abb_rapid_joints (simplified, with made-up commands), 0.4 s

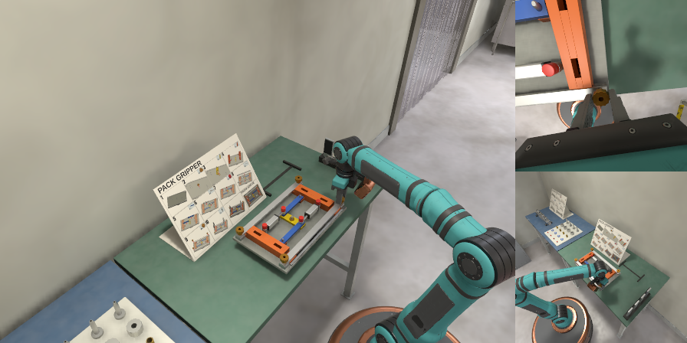R joints 25 -17 116 0 81 149, 442 -179 106, 0 0 -100, 10 -99 0, 29. Base. Camera -21 850 1130, 50 -59 -63, -77 -63 -2
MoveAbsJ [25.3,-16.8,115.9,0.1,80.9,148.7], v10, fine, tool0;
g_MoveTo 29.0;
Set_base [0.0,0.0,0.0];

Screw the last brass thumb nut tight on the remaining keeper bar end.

MoveAbsJ [25.2,-16.7,115.8,0.1,80.9,149.2], v10, fine, tool0;
g_MoveTo 40.0;
Set_base [0.1,0.0,0.0];
